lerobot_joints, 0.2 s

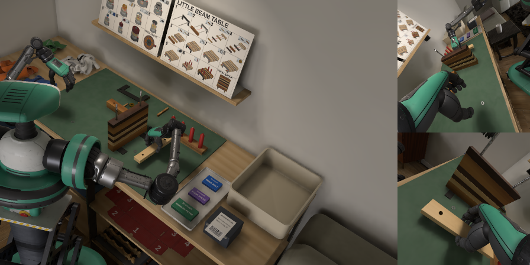R joints 3 74 10 102 105 -74 -56, 441 -381 883, 0 0 -100, 46 89 0, 33, tips 15 22 124, 21 70 125, 4 70 125, -13 70 122, -27 67 109. L joints 76 21 -29 83 85 -110 -43, 523 90 1055, 0 0 -100, 9 100 0, 52, tips 15 -13 124, 21 -80 126, 4 -80 125, -12 -81 122, -28 -83 110. Torso joints 211. Base. Camera -881 -641 2232, 74 4 -67, 17 -98 14
{"right_j1.pos": 3.3, "right_j2.pos": 74.1, "right_j3.pos": 9.9, "right_j4.pos": 102.0, "right_j5.pos": 105.5, "right_j6.pos": -74.5, "right_j7.pos": -56.2, "right_grip.pos": 34, "right_thumb_x.pos": 15.1, "right_thumb_y.pos": 22.4, "right_thumb_z.pos": 124.1, "right_index_x.pos": 21.2, "right_index_y.pos": 70.3, "right_index_z.pos": 125.3, "right_middle_x.pos": 3.6, "right_middle_y.pos": 70.3, "right_middle_z.pos": 125.2, "right_ring_x.pos": -13.0, "right_ring_y.pos": 69.8, "right_ring_z.pos": 121.6, "right_little_x.pos": -27.4, "right_little_y.pos": 67.0, "right_little_z.pos": 109.1, "left_j1.pos": 76.0, "left_j2.pos": 20.7, "left_j3.pos": -28.5, "left_j4.pos": 82.5, "left_j5.pos": 84.9, "left_j6.pos": -109.9, "left_j7.pos": -43.4, "left_grip.pos": 54, "left_thumb_x.pos": 14.9, "left_thumb_y.pos": -13.1, "left_thumb_z.pos": 124.4, "left_index_x.pos": 21.1, "left_index_y.pos": -80.0, "left_index_z.pos": 125.5, "left_middle_x.pos": 4.1, "left_middle_y.pos": -80.1, "left_middle_z.pos": 125.0, "left_ring_x.pos": -12.3, "left_ring_y.pos": -80.5, "left_ring_z.pos": 121.6, "left_little_x.pos": -27.6, "left_little_y.pos": -83.2, "left_little_z.pos": 109.6, "t1.pos": 211.0, "forward.pos": 0.0, "left.pos": 0.0, "turn_left.pos": 0.0}

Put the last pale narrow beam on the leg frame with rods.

{"right_j1.pos": 10.5, "right_j2.pos": 75.8, "right_j3.pos": 4.2, "right_j4.pos": 101.1, "right_j5.pos": 106.9, "right_j6.pos": -75.1, "right_j7.pos": -54.8, "right_grip.pos": 18, "right_thumb_x.pos": 15.6, "right_thumb_y.pos": 49.4, "right_thumb_z.pos": 116.1, "right_index_x.pos": 20.2, "right_index_y.pos": 55.8, "right_index_z.pos": 121.3, "right_middle_x.pos": 4.6, "right_middle_y.pos": 63.3, "right_middle_z.pos": 123.2, "right_ring_x.pos": -12.5, "right_ring_y.pos": 66.1, "right_ring_z.pos": 120.8, "right_little_x.pos": -27.4, "right_little_y.pos": 66.8, "right_little_z.pos": 109.1, "left_j1.pos": 76.0, "left_j2.pos": 20.7, "left_j3.pos": -28.5, "left_j4.pos": 82.5, "left_j5.pos": 84.9, "left_j6.pos": -109.9, "left_j7.pos": -43.4, "left_grip.pos": 54, "left_thumb_x.pos": 14.6, "left_thumb_y.pos": -12.5, "left_thumb_z.pos": 124.4, "left_index_x.pos": 21.2, "left_index_y.pos": -79.8, "left_index_z.pos": 125.5, "left_middle_x.pos": 4.1, "left_middle_y.pos": -80.1, "left_middle_z.pos": 124.9, "left_ring_x.pos": -12.3, "left_ring_y.pos": -80.7, "left_ring_z.pos": 121.6, "left_little_x.pos": -27.5, "left_little_y.pos": -83.3, "left_little_z.pos": 109.6, "t1.pos": 211.0, "forward.pos": -0.1, "left.pos": 0.3, "turn_left.pos": 0.0}
